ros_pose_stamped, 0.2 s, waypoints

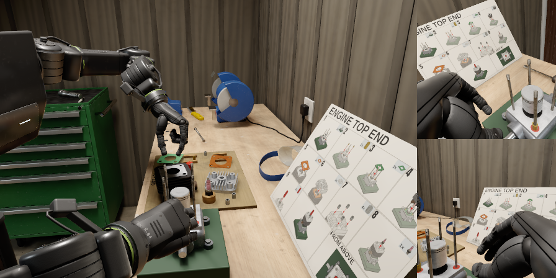R 481 -98 175, -18 76 -63, 79 49 36, 11, tips 13 27 105, 18 51 105, 3 51 105, -10 52 102, -23 53 92. L 418 137 194, 0 -43 -90, -100 2 0, 12, tips 12 -22 105, 13 -56 106, 5 -37 62, -8 -33 55, -18 -33 50. Base. Camera 625 -479 462, -18 92 -35, 98 18 -4
right_pose: {position: {x: 0.4810, y: -0.0975, z: 0.1754}, orientation: {x: -0.373, y: -0.821, z: -0.342, w: 0.265}}
right_gripper: {position: 0.0108}
right_thumb: {thumb_x: 0.0127, thumb_y: 0.0274, thumb_z: 0.1045}
right_index: {index_x: 0.0176, index_y: 0.0509, index_z: 0.1054}
right_middle: {middle_x: 0.0034, middle_y: 0.0508, middle_z: 0.1051}
right_ring: {ring_x: -0.0104, ring_y: 0.0515, ring_z: 0.1024}
right_little: {little_x: -0.0232, little_y: 0.0531, little_z: 0.0916}
left_pose: {position: {x: 0.4176, y: 0.1371, z: 0.1938}, orientation: {x: 0.683, y: -0.697, z: 0.154, w: 0.155}}
left_gripper: {position: 0.0116}
left_thumb: {thumb_x: 0.0123, thumb_y: -0.0223, thumb_z: 0.1046}
left_index: {index_x: 0.0127, index_y: -0.0561, index_z: 0.1057}
left_middle: {middle_x: 0.0052, middle_y: -0.0368, middle_z: 0.0623}
left_ring: {ring_x: -0.0082, ring_y: -0.0335, ring_z: 0.0554}
left_little: {little_x: -0.0177, little_y: -0.0326, little_z: 0.0499}
base: {forward: 0.0000, left: 0.0000, turn_left: 0.000}

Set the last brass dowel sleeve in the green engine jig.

right_pose: {position: {x: 0.4811, y: -0.0975, z: 0.1753}, orientation: {x: -0.373, y: -0.821, z: -0.342, w: 0.265}}
right_index: {index_x: 0.0176, index_y: 0.0515, index_z: 0.1058}
right_middle: {middle_x: 0.0034, middle_y: 0.0509, middle_z: 0.1052}
right_ring: {ring_x: -0.0105, ring_y: 0.0514, ring_z: 0.1024}
right_little: {little_x: -0.0231, little_y: 0.0536, little_z: 0.0917}
left_pose: {position: {x: 0.4127, y: 0.2003, z: 0.1733}, orientation: {x: 0.681, y: -0.701, z: 0.148, w: 0.151}}
left_thumb: {thumb_x: 0.0125, thumb_y: -0.0222, thumb_z: 0.1046}
left_index: {index_x: 0.0125, index_y: -0.0564, index_z: 0.1057}
left_middle: {middle_x: 0.0051, middle_y: -0.0368, middle_z: 0.0619}
left_little: {little_x: -0.0175, little_y: -0.0326, little_z: 0.0501}
base: {forward: -0.0001, left: 0.0000, turn_left: 0.000}
